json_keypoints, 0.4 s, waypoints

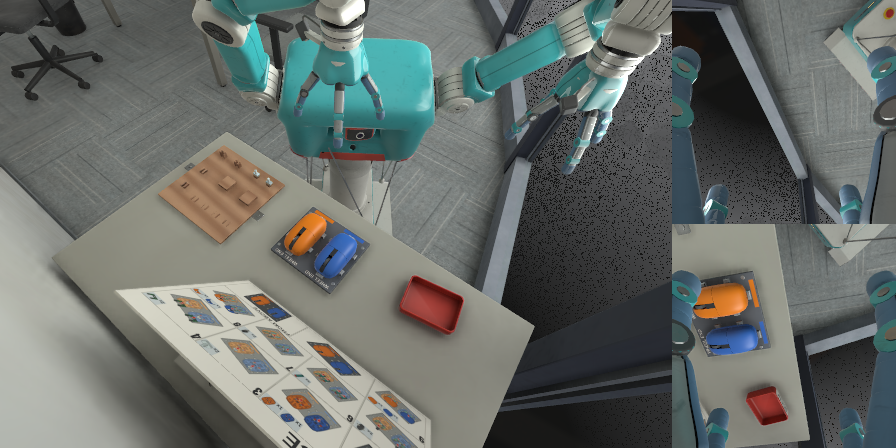R 416 -45 260, 0 0 -100, 0 100 0, 126, tips 0 -73 123, 72 0 123, 0 72 123, -72 0 123. L 449 324 258, 0 0 -100, 0 -100 0, 126, tips 0 73 123, 73 0 123, 0 -73 123, -73 0 123. Base. Camera 892 -40 644, -53 0 -84, -4 100 2
{"right": {"points": [415.7, -45.4, 380.4, 415.7, -118.4, 260.4, 415.5, 27.7, 260.4], "thumb": [0.0, -72.5, 123.2], "index": [72.4, 0.0, 123.3], "middle": [0.0, 72.4, 123.3], "ring": [-72.4, 0.0, 123.3]}, "left": {"points": [449.3, 323.6, 377.5, 449.2, 250.5, 257.6, 449.1, 396.6, 257.5], "thumb": [0.0, 72.7, 123.1], "index": [72.8, 0.0, 123.1], "middle": [0.0, -72.8, 123.1], "ring": [-72.8, 0.0, 123.1]}, "base": [0.0, 0.0, 0.000]}

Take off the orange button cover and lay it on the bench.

{"right": {"points": [416.7, -45.7, 379.7, 416.7, -118.7, 259.6, 416.5, 27.4, 259.7]}, "left": {"points": [449.4, 323.4, 377.6, 449.3, 250.3, 257.7, 449.2, 396.4, 257.6]}, "base": [42.2, 6.2, -0.139]}
